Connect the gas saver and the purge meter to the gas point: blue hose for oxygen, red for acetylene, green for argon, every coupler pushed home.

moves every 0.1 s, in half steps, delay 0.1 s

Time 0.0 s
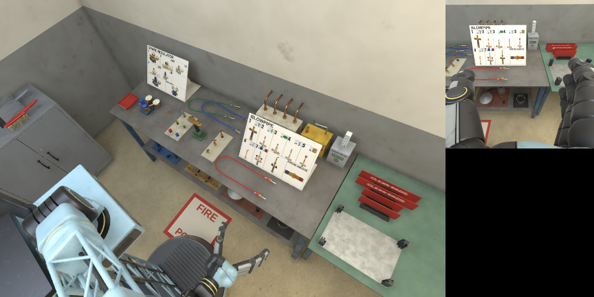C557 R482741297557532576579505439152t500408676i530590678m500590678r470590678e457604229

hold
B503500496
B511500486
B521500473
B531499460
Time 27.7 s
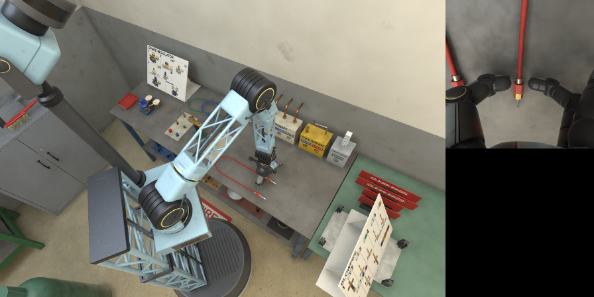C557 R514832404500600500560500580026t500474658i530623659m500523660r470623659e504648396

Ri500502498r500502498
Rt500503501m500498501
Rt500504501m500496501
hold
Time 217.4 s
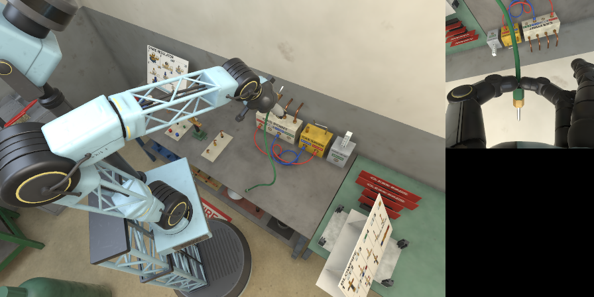C557 R521669395535584541438488578002t500485657i530595676m500510660r470608670e405580300

R527604486496478502500
R525602494496478502500
R523594497495482501500
R521580501496486500500
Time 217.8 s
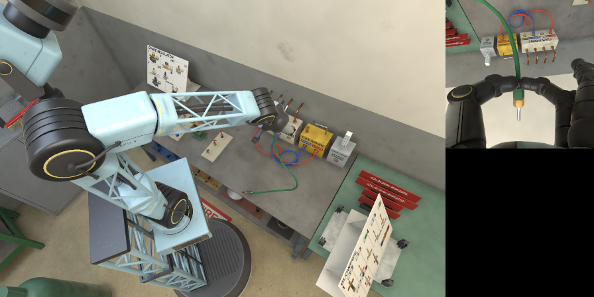C557 R527691392526586543427488567002t500485657i530595676m500510660r470608670e417578310

R515566502496490500500
R509548501497492501500
R504524500
hold
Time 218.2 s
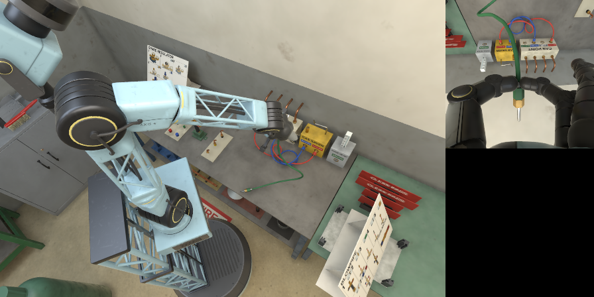C557 R529704393522588543422490562002t500485657i530595676m500510660r470608670e425578325

hold
hold
hold
hold
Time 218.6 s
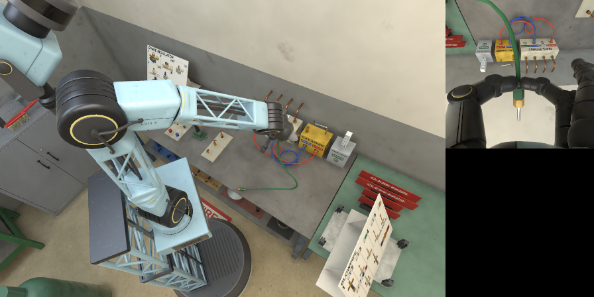C557 R530704392523588543422490562002t500485657i530595676m500510660r470608670e426578326

hold
hold
hold
hold
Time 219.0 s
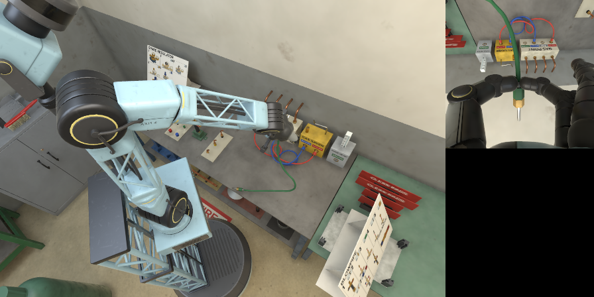C557 R530704392523588543422490562002t500485657i530595676m500510660r470608670e426578326

hold
hold
hold
hold
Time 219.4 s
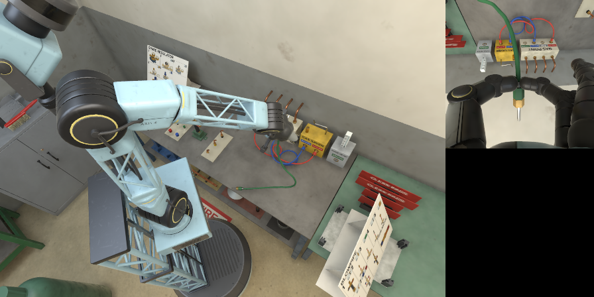C557 R530704392523588543422490562002t500485657i530595676m500510660r470608670e426578326

hold
hold
hold
R511488504501498498500
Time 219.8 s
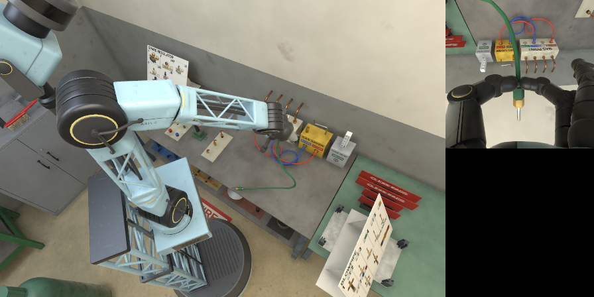C557 R530704392523588543422490562002t500485657i530595676m500510660r470608670e426578326

R523474512
R534464518502498497500
R537460520503496495500
R537456520503496495500
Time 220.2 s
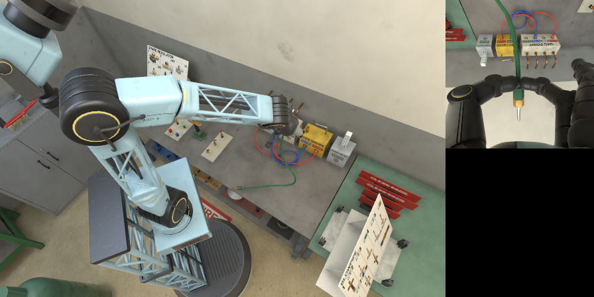C557 R535699395524587544421491560002t500485657i530595676m500510660r470608670e426578328

R537452520503498495500
R536448522503498495500
R536446522505498496500
R533444520505500496500
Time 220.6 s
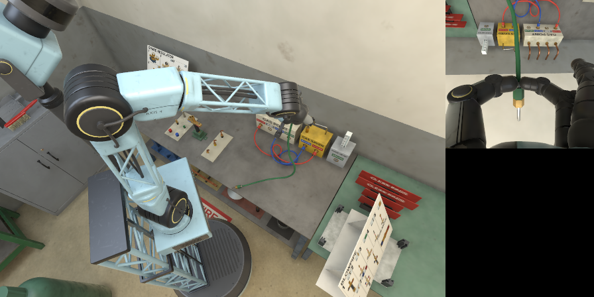C557 R543688400526585547419492558002t500485657i530595676m500510660r470608670e427578330

R528444519504500493500
R521440520504502493500
R515438518506504494500
R510438518506506494500
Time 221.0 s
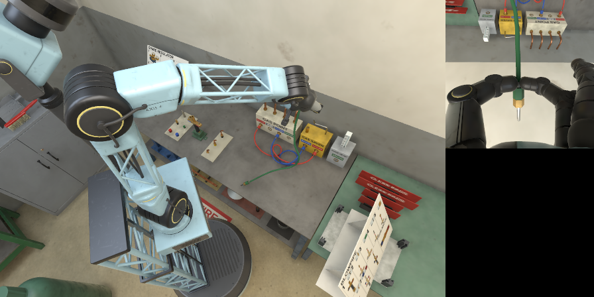C557 R549674405530582549419494559002t500485657i530595676m500510660r470608670e427578329

R502440515503508495500
R492440516503510495500
R484444516503512495500
R477454514503514495500
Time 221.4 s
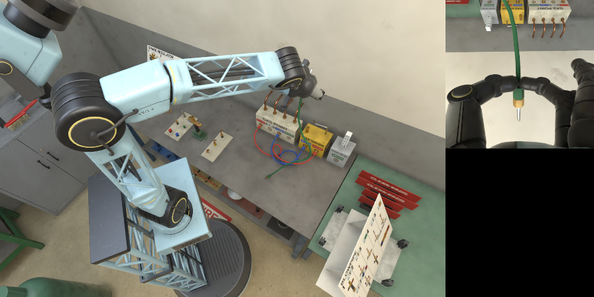C557 R548661408536579549424495565002t500485657i530595676m500510660r470608670e423578322

R475464515502516497500
R470474515501518498500
R466480514499520497500
R462492512499520497500
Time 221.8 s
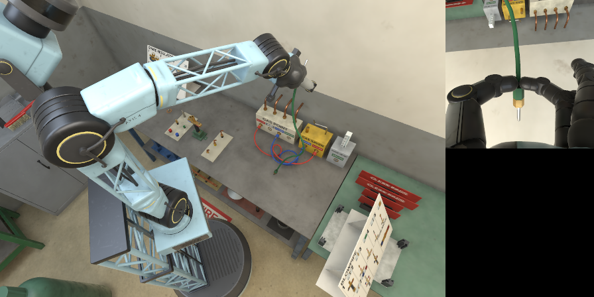C557 R542655412545578544433496574002t500485657i530595676m500510660r470608670e418578315

R462502510500518500500
R471510506499514502500
R477514503499510502500
R480516498499506502500
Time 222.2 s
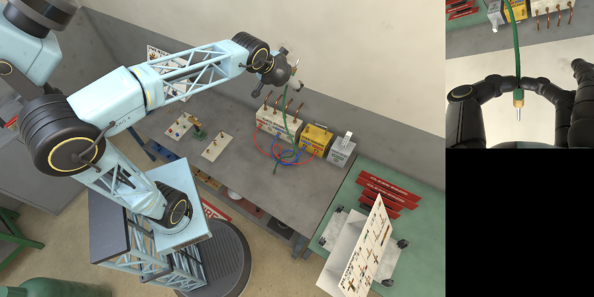C557 R536657413549578539441496581002t500485657i530595676m500510660r470608670e415578312

R481514496499504502500
hold
R498504499497502501500
R500500500
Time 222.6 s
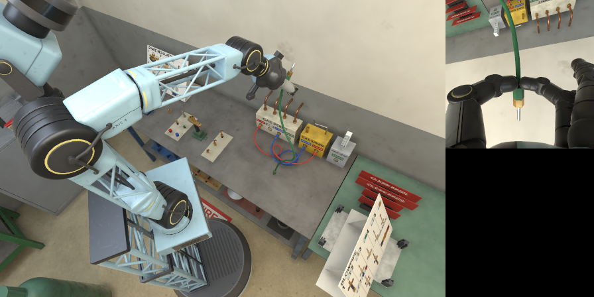C557 R533658412549578538443496582002t500485657i530595676m500510660r470608670e414578311

hold
hold
hold
hold
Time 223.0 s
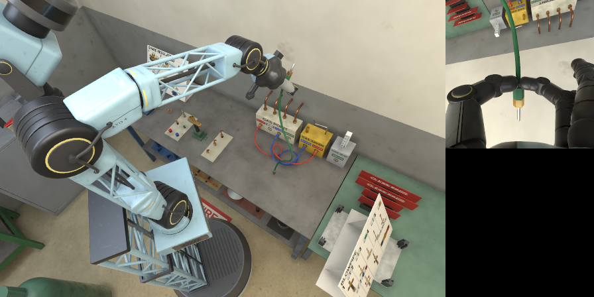C557 R533659412550579537443497582002t500485657i530595676m500510660r470608670e414578312

hold
hold
hold
hold
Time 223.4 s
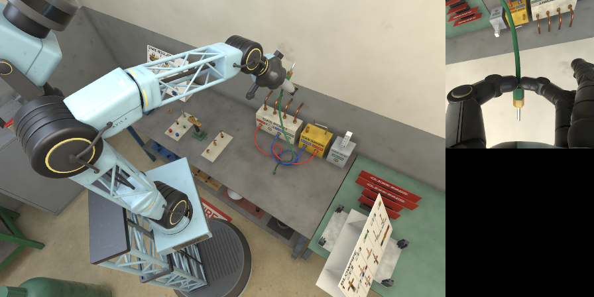C557 R533659412550579537443497582002t500485657i530595676m500510660r470608670e414578312

hold
hold
hold
hold
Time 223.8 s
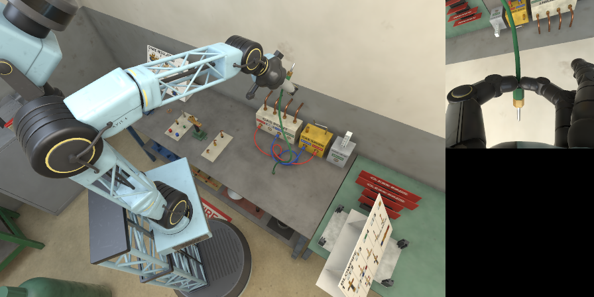C557 R533659412550579537443497582002t500485657i530595676m500510660r470608670e414578312

hold
hold
hold
hold
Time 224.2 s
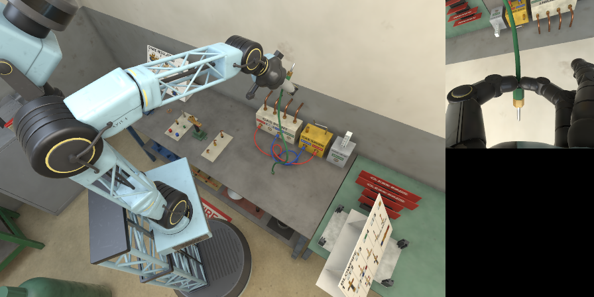C557 R533659412550579537443497582002t500485657i530595676m500510660r470608670e414578312

hold
hold
hold
R491514492e502500489
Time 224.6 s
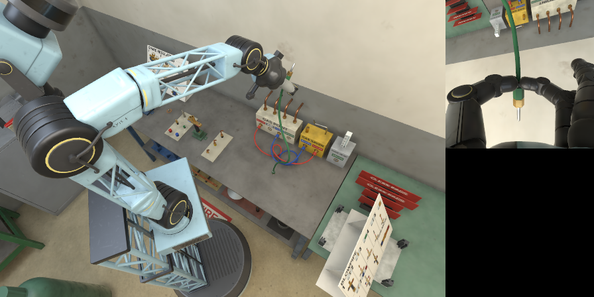C557 R533659412550579537443497582002t500485657i530595676m500510660r470608670e414578312

R480532486499502502500e499502483
R475542476498500503500e494502483
R477548468497496505500
R482552464497492505500
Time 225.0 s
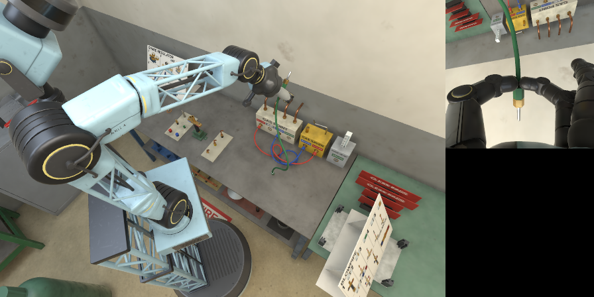C557 R529666409548580536443497582002t500485657i530595676m500510660r470608670e413578309

R486552461497490505500
R489552461497488505500
R490552462496486507500
R493552461496484507500
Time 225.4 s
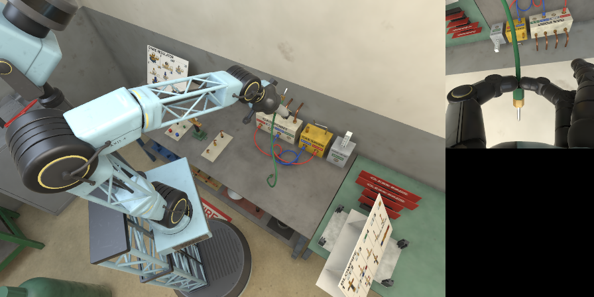C557 R526677400543582538437497578002t500485657i530595676m500510660r470608670e413579305

R495554462497484505500
R497554463497486505500
R497554466495486504500
R501556468494484506500
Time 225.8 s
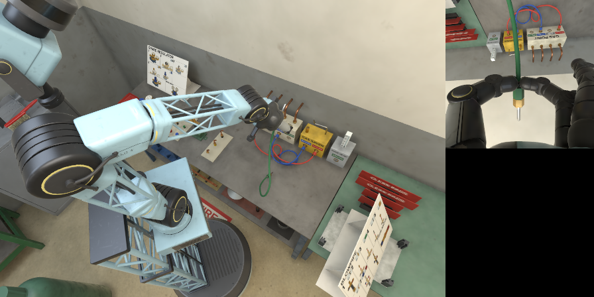C557 R525691391534585540428497569002t500485657i530595676m500510660r470608670e418579303

R502558469494484506500
R505560473497486505500
R504560477497488505500
R504556481494488506500
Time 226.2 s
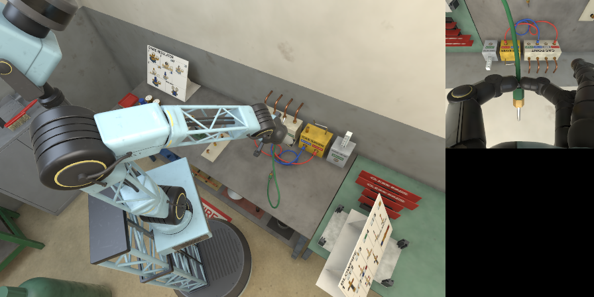C557 R525702386527587541422496562002t500485657i530595676m500510660r470608670e423579305

R507548485495490504500
R505526491497494501500
hold
R499500497
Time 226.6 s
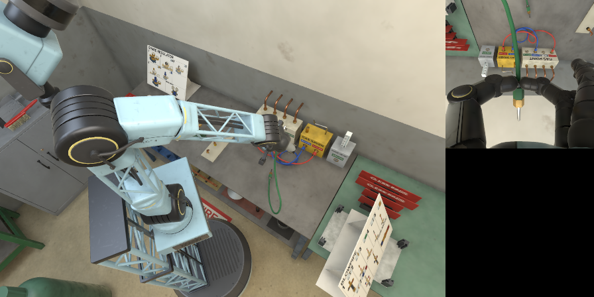C557 R526710384523589540418496557002t500485657i530595676m500510660r470608670e427578316

hold
hold
hold
hold
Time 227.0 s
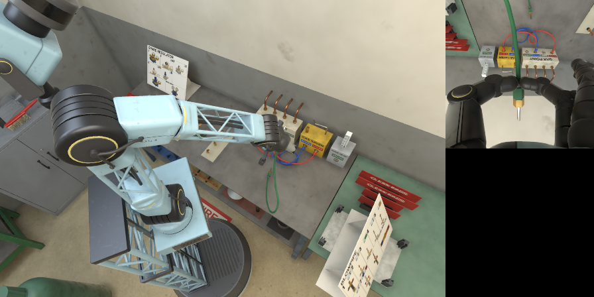C557 R526710383523589540418496557002t500485657i530595676m500510660r470608670e427578316

R499498497
hold
hold
hold
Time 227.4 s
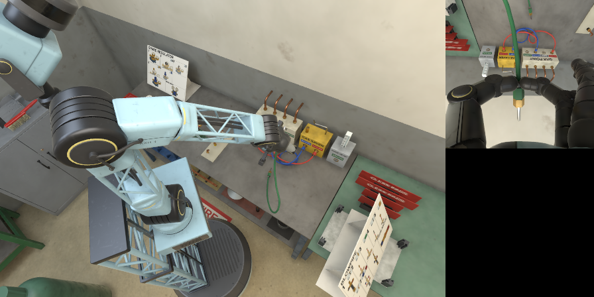C557 R526710383523589540418496557002t500485657i530595676m500510660r470608670e427578315

hold
hold
hold
R505508496499496502500
R510514492498494503500
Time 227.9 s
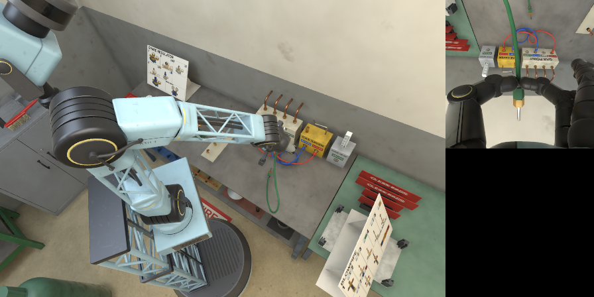C557 R526710383523589540418496557002t500485657i530595676m500510660r470608670e427578318

R514516492498494503500e493500608
R516514493497494501500e493504613
R515514490497492501500e504508594
R513514494e514508555
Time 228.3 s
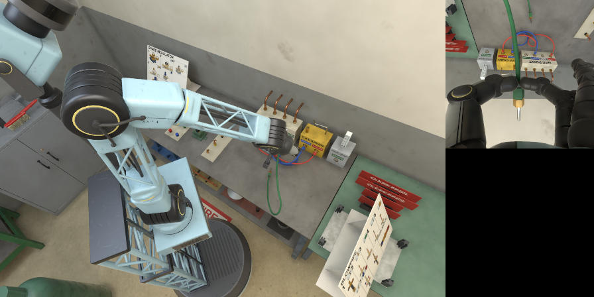C557 R529714381520590539415496553002t500485657i530595676m500510660r470608670e427579339

R509512493499496502500e515504521
R505508496499496502500e514502504
R504506498500496500500e514502497
R505506499e512500496
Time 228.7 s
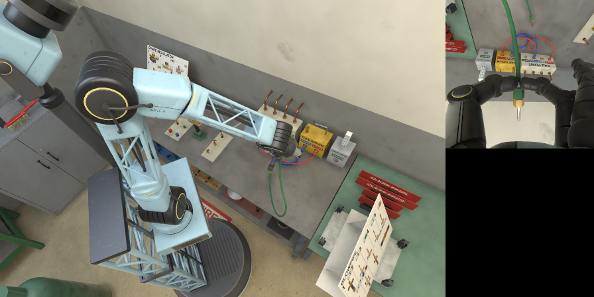C557 R530716380517591539413495549002t500485657i530595676m500510660r470608670e430580342

R505508499498498499500e515500495
R505508499497496501500e516502493
R504508498e517502491
R504506498499496502500e515502490
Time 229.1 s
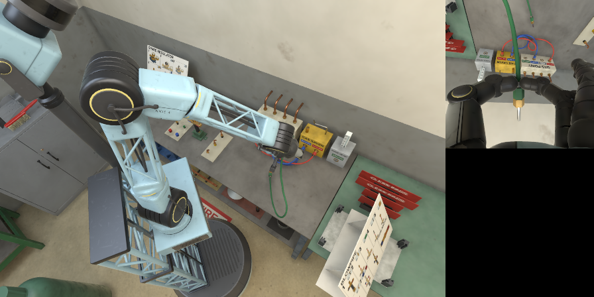C557 R532718380516591538412495547002t500485657i530595676m500510660r470608670e434580340

R503506499e515500490
R504508500500498500500e515502490
R505508499500496500500e514502492
R504508498497496501500e514502492
